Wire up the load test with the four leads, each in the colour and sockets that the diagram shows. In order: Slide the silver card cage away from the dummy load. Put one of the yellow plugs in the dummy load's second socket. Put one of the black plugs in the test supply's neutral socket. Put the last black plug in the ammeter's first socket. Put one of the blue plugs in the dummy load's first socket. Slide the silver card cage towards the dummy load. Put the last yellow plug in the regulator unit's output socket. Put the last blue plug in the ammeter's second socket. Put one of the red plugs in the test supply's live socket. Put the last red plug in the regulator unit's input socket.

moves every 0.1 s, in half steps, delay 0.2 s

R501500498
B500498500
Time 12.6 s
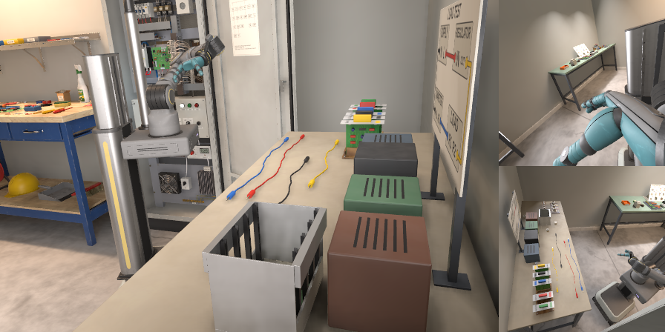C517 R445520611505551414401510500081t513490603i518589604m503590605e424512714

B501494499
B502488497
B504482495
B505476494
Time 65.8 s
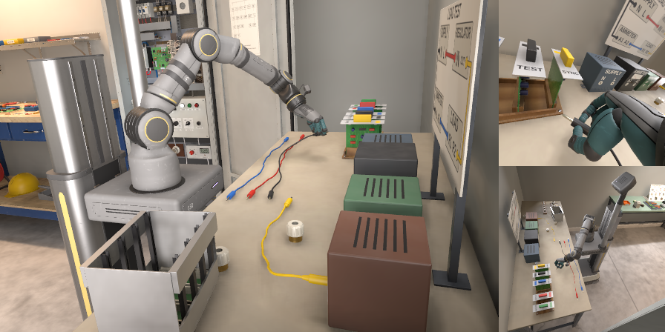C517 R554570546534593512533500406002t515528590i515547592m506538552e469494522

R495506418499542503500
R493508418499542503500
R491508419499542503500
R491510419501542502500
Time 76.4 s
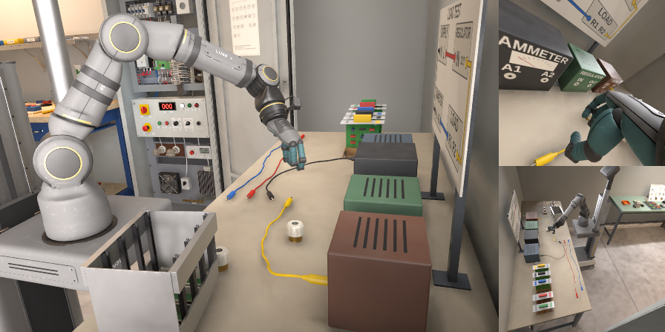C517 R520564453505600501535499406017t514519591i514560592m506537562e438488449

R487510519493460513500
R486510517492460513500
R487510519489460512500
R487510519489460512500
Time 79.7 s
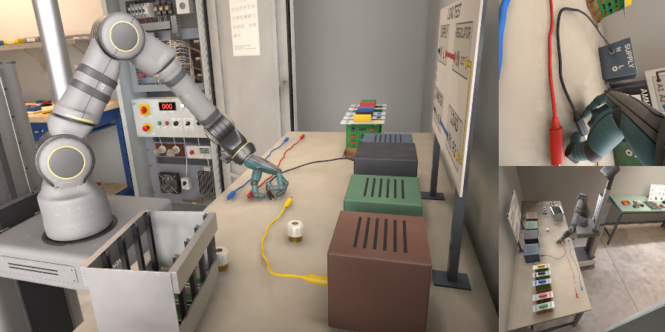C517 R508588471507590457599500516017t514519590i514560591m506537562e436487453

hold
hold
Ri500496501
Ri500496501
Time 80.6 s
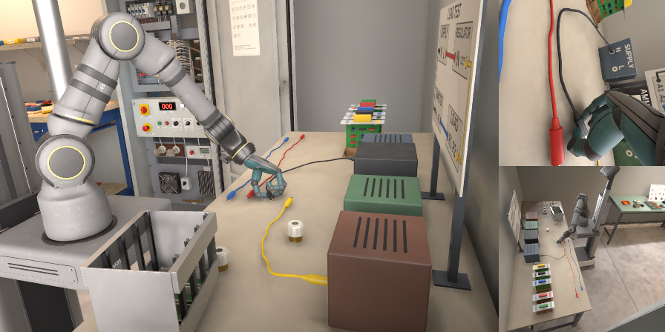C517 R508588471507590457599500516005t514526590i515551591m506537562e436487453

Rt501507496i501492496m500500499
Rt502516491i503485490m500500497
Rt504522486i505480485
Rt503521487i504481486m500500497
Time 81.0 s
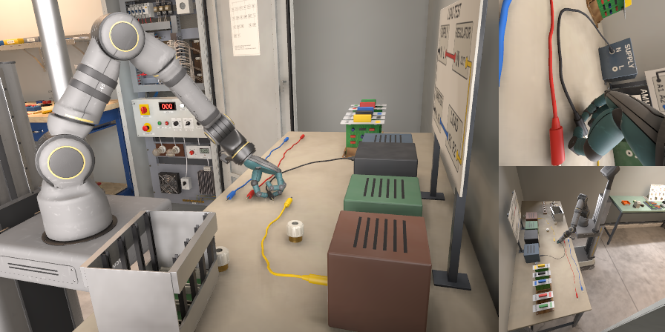C517 R508588471507590457599500516003t514528589i515549590m506537561e436487453

Rt503521488i504480486m500500497
Rt503518491i504481488
Rt504520488i505479485m500500497
hold
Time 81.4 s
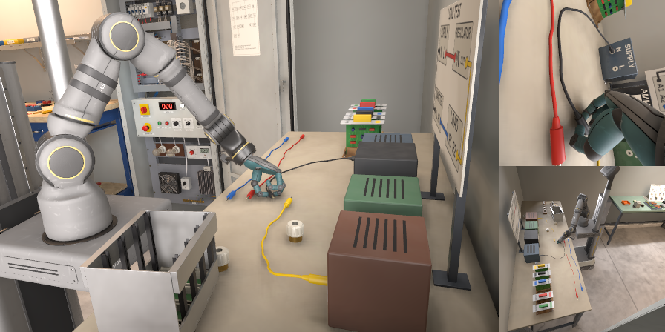C517 R508588471507590457599500516000t514530588i516548590m506537557e436487453

Rm500500498
Rm500500498
R501488497501498502500
R501466497501492502500
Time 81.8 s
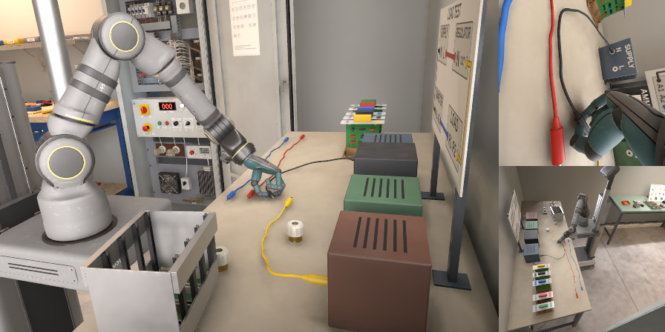C517 R508588471507590457599500516000t514530589i515548591m506537554e436487453

R507442496501482504500t504519489i505481486m500501499
R513428494502470506500t503515492i504484489
R523430493502462508500t503511495i503487492m500501498
R531440490503458510500t502508497i502490494
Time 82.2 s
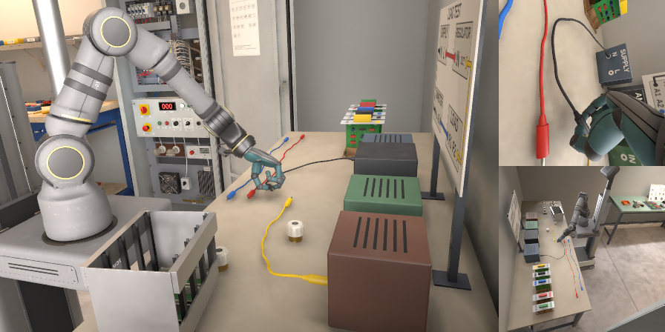C517 R509580471509590458597502525001t514530589i515548591m506538553e431484449

R539456490503456510500
R547468489503454510500
R555480489501454508500
R562490489501454508500
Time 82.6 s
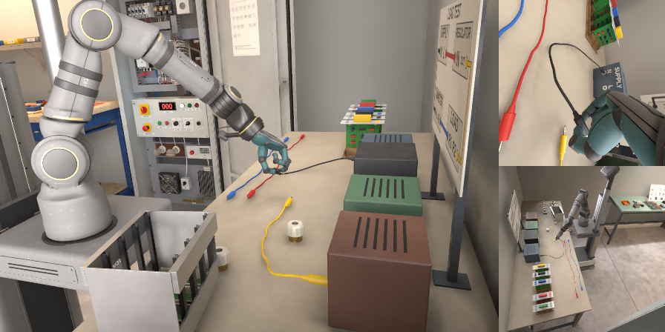C517 R515571470514592463586507550002t515528590i516548591m506538551e429482442

R563498488499454509500m500500501
R565504488499454509500t501510495
R565508486499454509500
R567512485499454509500t502513494i503488493
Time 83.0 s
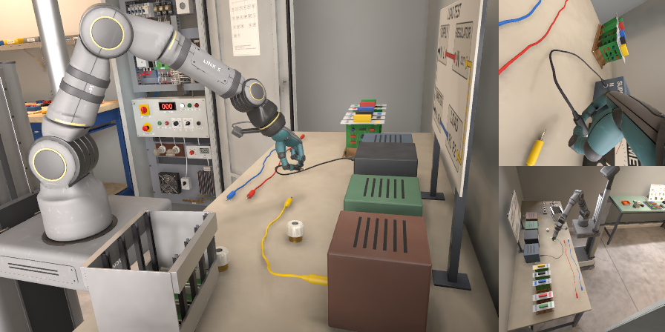C517 R527570468518593467569512572002t515528590i516548591m506538552e439487434

R568518483498454507500t502515492i503486490
R573524479498456507500t502517491i504484489
R569526478497462505500t502519489i504482487
R562526478499472504500t503521487i505480485
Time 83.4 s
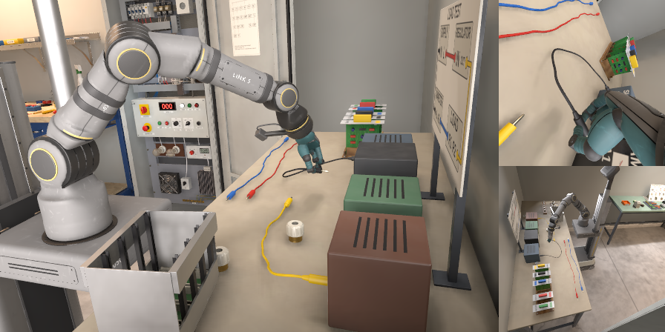C517 R539573466522593471545516588002t515529589i515548591m506538552e453499423

R543520484499482503500i505480484
R524512488t504521487
hold
Rt503518490i504483487
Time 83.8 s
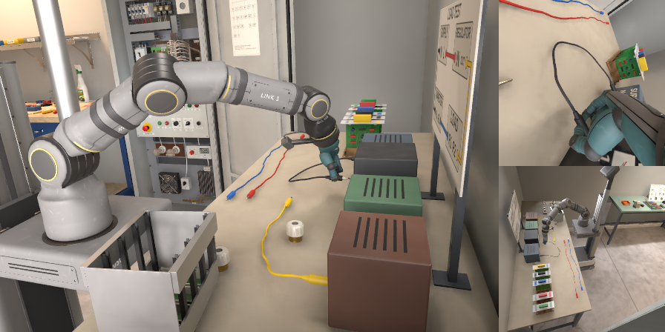C517 R548578463523594474533518593001t515529589i516547591m506538552e460511422

Rt502514493i503486491m500500499
Rt501509496i502489494
Ri502490494
hold
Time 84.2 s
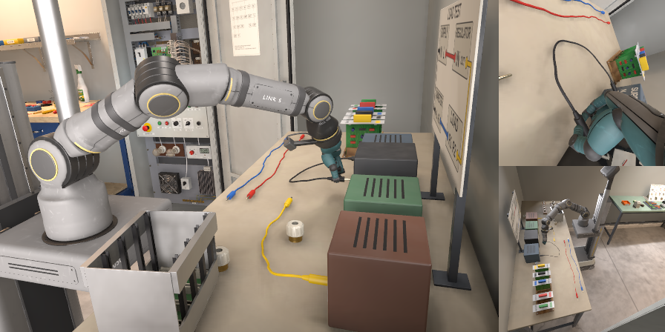C517 R549578463523594474533518593002t515529590i516548591m506538552e461511422

R498498501
hold
hold
R497498499m500500501
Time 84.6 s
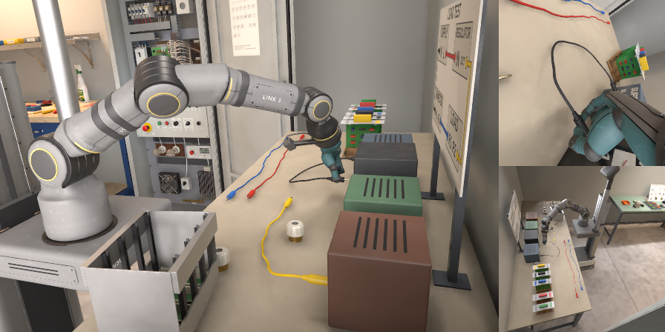C517 R548578463523594474533518593002t515528590i516547591m506538551e460511422

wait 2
R505498496501502497500
R510500493501506496500
R514500491500506494500
R516500491
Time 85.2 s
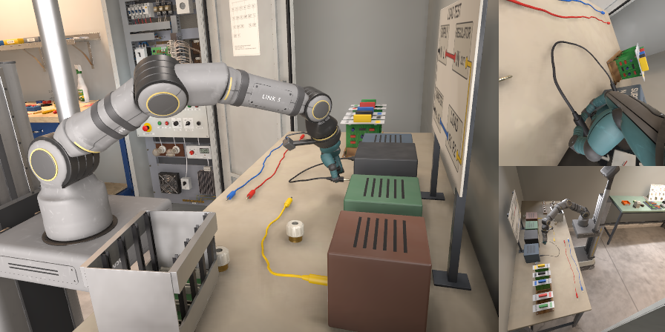C517 R549577463524593474534517593002t515528590i516547591m506538552e460511422

R517498493499502498500
R515500493
hold
hold
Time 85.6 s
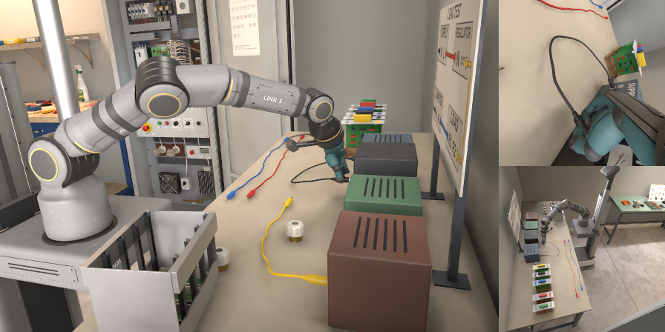C517 R552578462525593473536517592002t515528590i516547591m506538552e461512423

R501498497
hold
hold
R509498495
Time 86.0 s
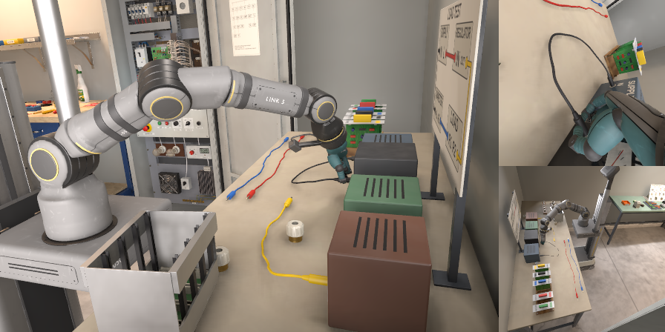C517 R552578461525593473536517592002t515528590i516547591m506538552e462512423

R517498493
R522498491t502511495i502489493
R522500489t502514493i502487491
Rt501516492i503485490
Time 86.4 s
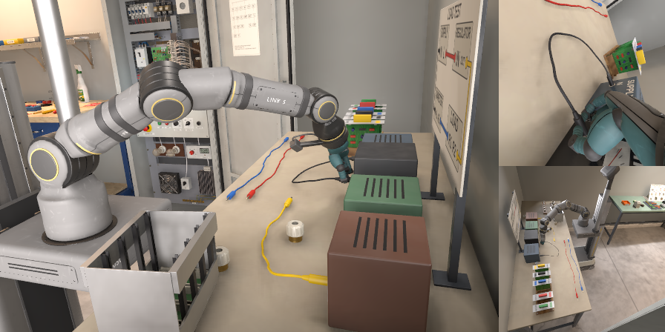C517 R554577461525593473536517592002t515528590i516547591m506538552e463515424

Rt501518490i504484488
R510498493t501520488i504482486
Rt501522486i504481484
Rt501522487
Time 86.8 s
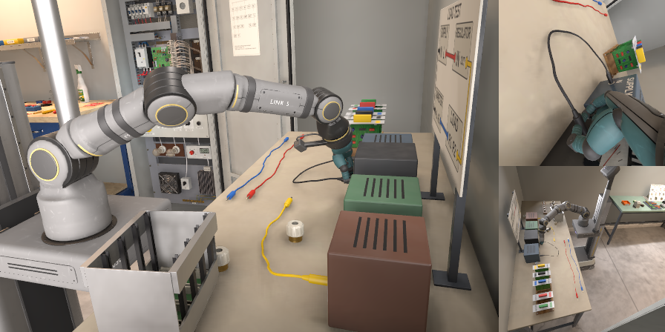C517 R555578461525593473536517592002t517528589i516547590m506538552e463516424

Rt500517491i503484489
Rt500506498i501494497
R506498494t500499500i499500500
R493496498t500499500i500501500
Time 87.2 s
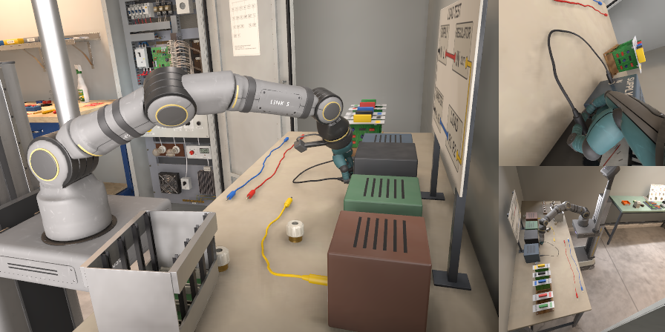C517 R555578460525593473536517592002t518528589i516547590m506538552e464516424

R477496505t499499500i500502500
R464496511t499498500i500502499
R461494515t499496500i499503499
R471496509t499495500
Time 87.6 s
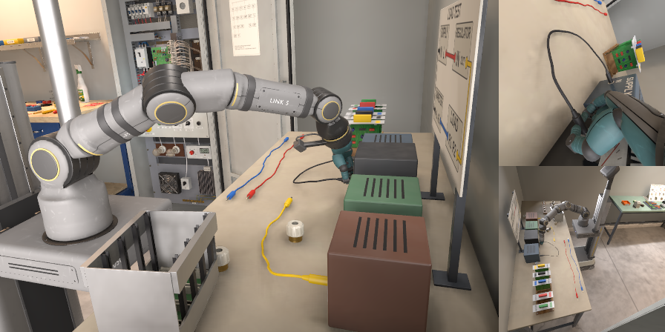C517 R553577461526593473536517592005t518526590i516550591m506538552e462512423

Rt499498500i499504501m500499503
Rt499501500m500498506
R499498498t498502500m500499507
Ri500502501
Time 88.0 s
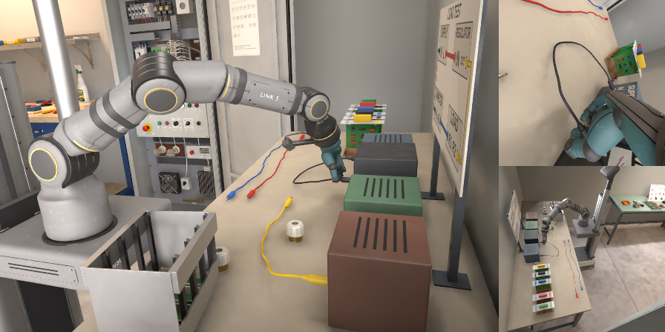C517 R549577463525593473536517592011t517522590i515553591m506537554e460509422

Rt499502501i500498501m499500505
Rt499505500i500496500
Rt500504500i501495500
Rt500503500i501495500
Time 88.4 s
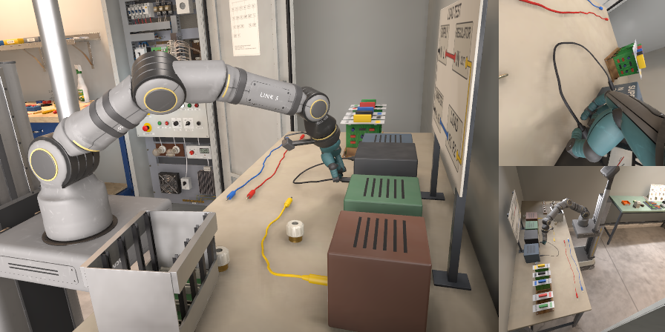C517 R549577463525593473536517592008t515524590i515554592m505536561e460509422

Rt500502500i500495500
Ri500495500
Rt500502500i501495500
Rt500503500i501495499
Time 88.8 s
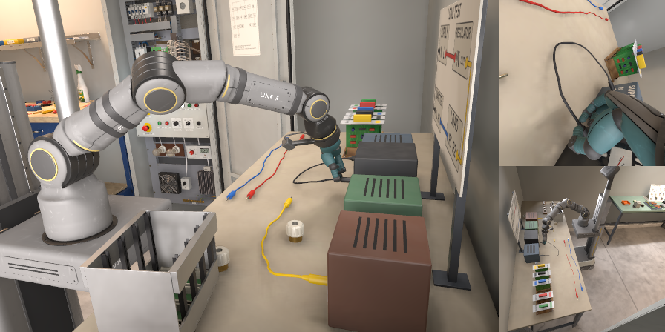C517 R549577462525593473536517592001t515528590i515548592m505536562e460509422

Rt500504500i500499499
Rt501505498i501495497m500500499
Rt502514491i503486490m500500498
Rt503521485i505479483m500500497
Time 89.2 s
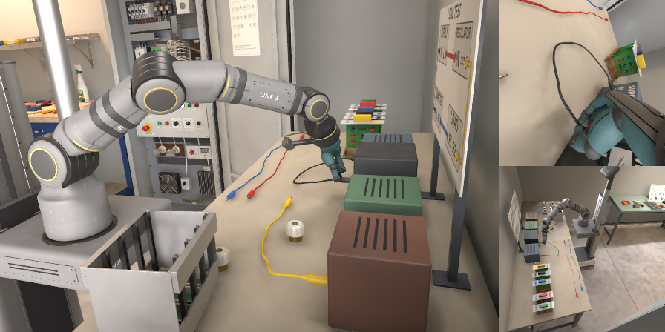C517 R549577463525593473536517592000t515530591i516546592m505536562e459509422

Rt503519487i504481485
R505498496t502514492i503485490m500500497
R512498492t501511494i502488493
R518498490i502487492m500500497
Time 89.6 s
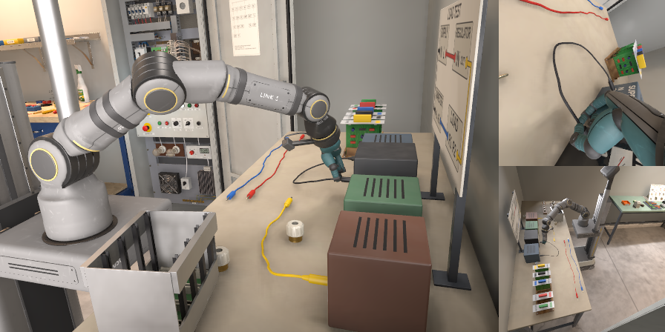C517 R549577462525593473536517592000t515532590i516544591m505536560e460509422

R521498487t502515491i503485489
Rt501517489i503483487m501500497
Rt502519488i504481485
Rt502521486i504480483m500500498
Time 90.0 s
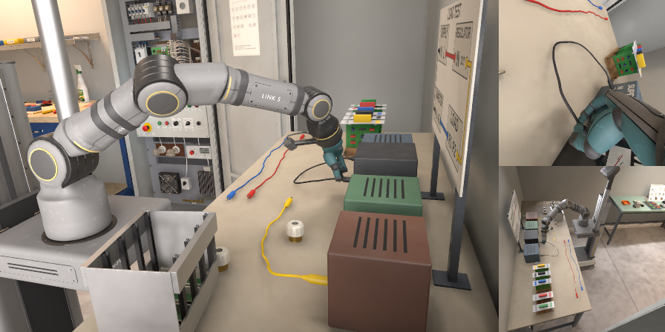C517 R551577462525593473536517592000t516531590i516544592m505536556e461511423

Rt503523484i505478481m500501498
hold
Rm500501499
R503496495
R496496499
R494496500
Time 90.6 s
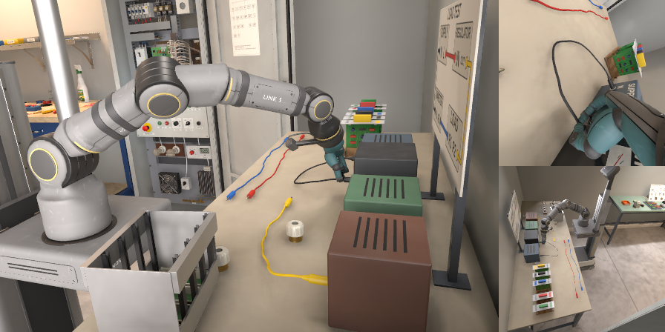C517 R551577462525593473536517592000t516531590i516544592m506537553e461511422

hold
Rt503522484i505479481
Rt502518488i504481485m500501499
Rt501514491i503485489m500501498
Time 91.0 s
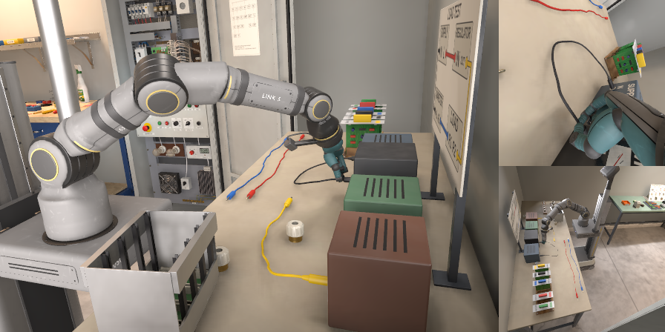C517 R550577462525593473536517592000t515532590i516544592m505538553e460510422

Rt501512493i503487491
Rt500507496i501493494m500499502
R496492501t499497499i499506498m500499505
R489476506500506500500t499489501i498514499m500499506e491486497
R481458512501512497500t499487502i496516500m500498507e480468502
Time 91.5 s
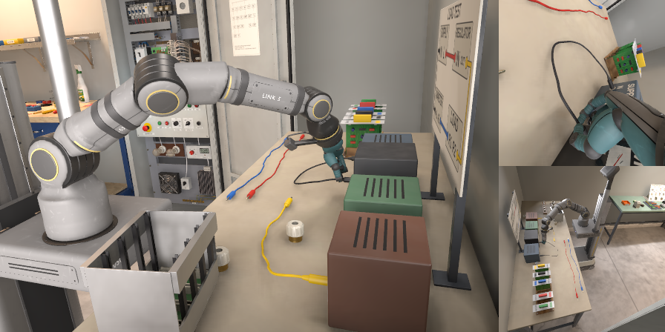C517 R550577462525593473536517592000t515531590i519545591m506537554e460510422

R466450517501524497500i497510501m500499506
R452454519503534497500t499496499m500500505
R438472517503542497500t500499499
R433490513503544495500
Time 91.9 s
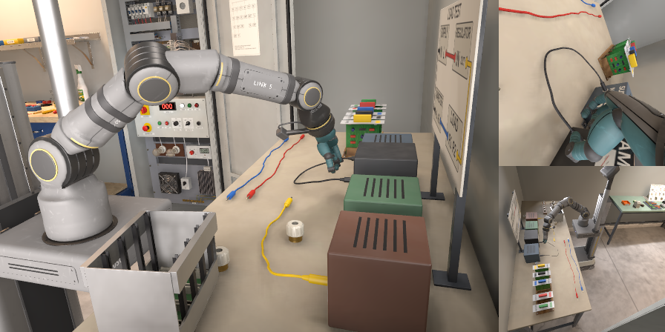C517 R545569465523593471548516586017t514519591i514560592m506536561e454501424

R432502509503546495500
R431506507503546495500
R431506507503546495500
R430504510503546495500
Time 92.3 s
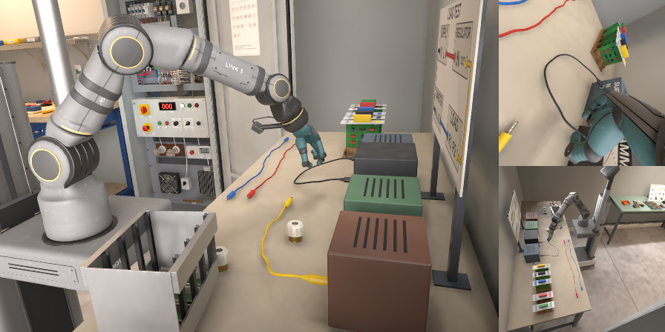C517 R532569467517593466570512570017t514519591i514560592m505536563e443489432

R428504510501546496500
R428504510501546496500
R427506508501546496500
R427506508503546495500
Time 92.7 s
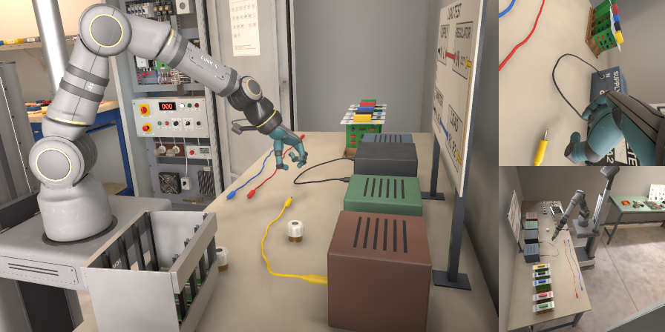C517 R519570469510592463587509548017t514519591i514560592m505536563e432483442

R428506510500546494500
R428506510500548494500
R430506510500548494500
R431506507501546496500
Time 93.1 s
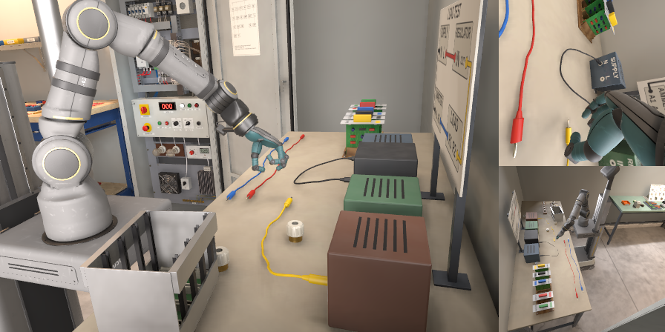C517 R506571471503592462598506521017t514519591i514560592m505536563e425481445

R431506507499546496500
R432506509499546496500
R433506508497544497500
R439506507497542497500
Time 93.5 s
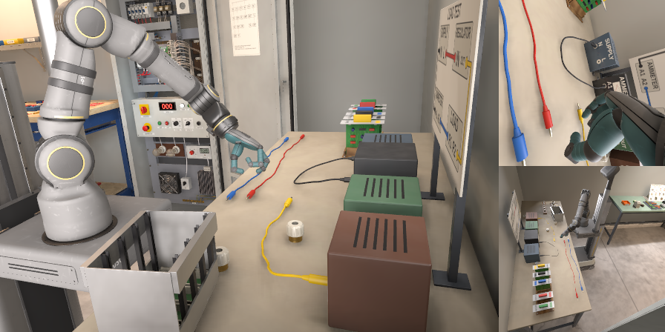C517 R493572473495592462600502492017t514519591i514560592m505536563e422480447

R451504505497534497500
R463502503497526499500
R480500502
R491500499500506500500
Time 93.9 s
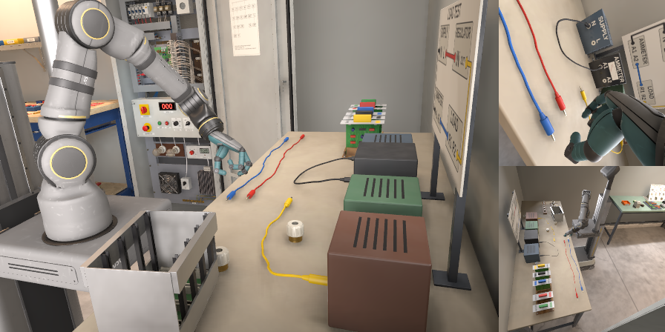C517 R483573474489592462596499470017t514519591i514560592m505536563e422481449

R499500498
hold
hold
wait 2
R501500497
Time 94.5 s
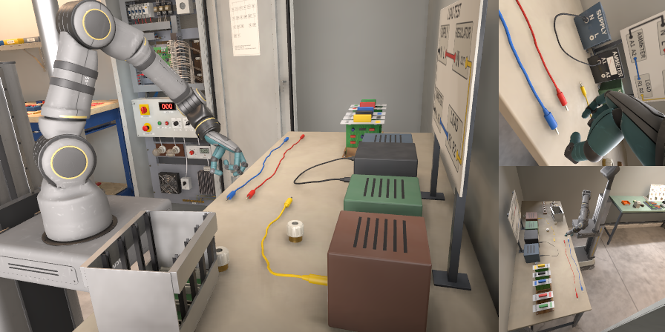C517 R482573474488592462595499468017t514519591i514560592m505536563e422481450

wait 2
R504516501500502500500
R505534503501504502500
R506556506501506502500
R506568506501506502500
R504564505
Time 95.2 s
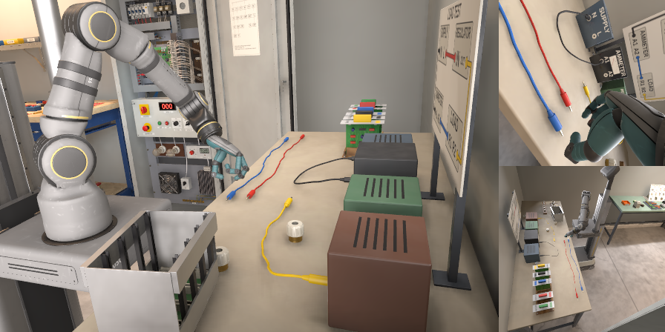C517 R483578475486592463594500466017t514519591i514560592m505536563e426483452

R503550501
R500528500
hold
hold
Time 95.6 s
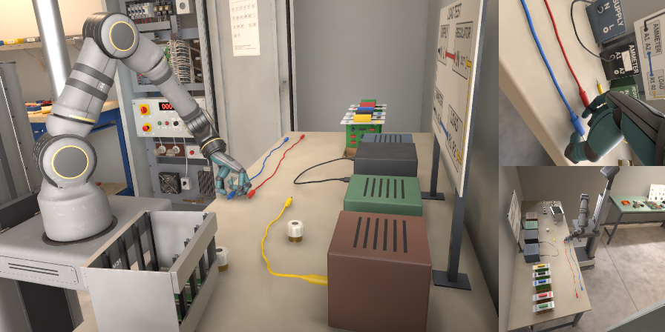C517 R483588476485592463593500464017t514519591i514560591m505536563e432487457

hold
Rt501505500i501495500
hold
hold
Ri500496501
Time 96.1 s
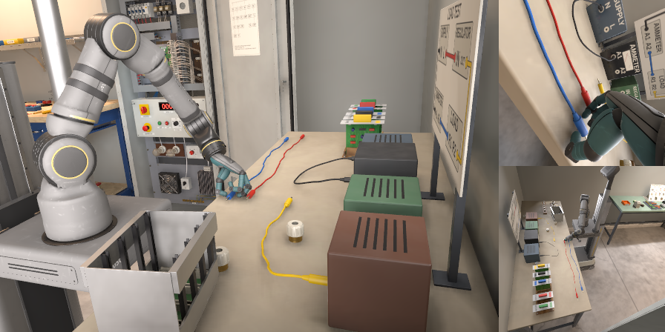C517 R483588476486592463593500464012t514522590i514557591m505536563e432487457

Ri500496501
Rt500502500i500496501
Rt500503500i501495500
Rt500503500i501495500
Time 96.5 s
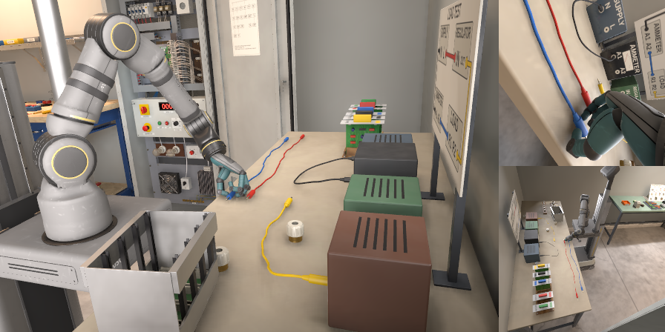C517 R483588476486592463593500464008t515524590i515553591m506536563e432487457

Rt500503500i500495500
Rt500499500i500501500
Rt501508496i501493496m500500498
Rt502517490i503485490m500500497
Rt504522486i505480485
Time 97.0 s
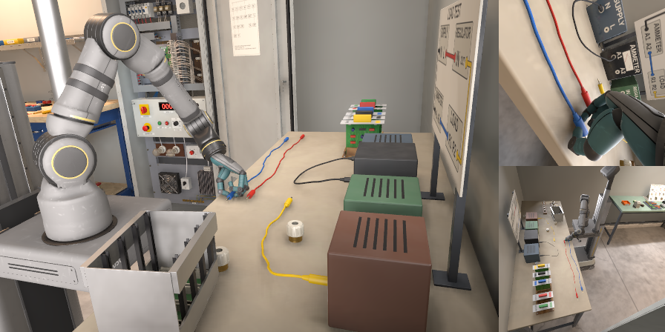C517 R483588476486592463593500464004t514526590i515549591m506536563e432487457

Rm500500497
Rt503521488i504479485
Ri505479485m500500497
hold
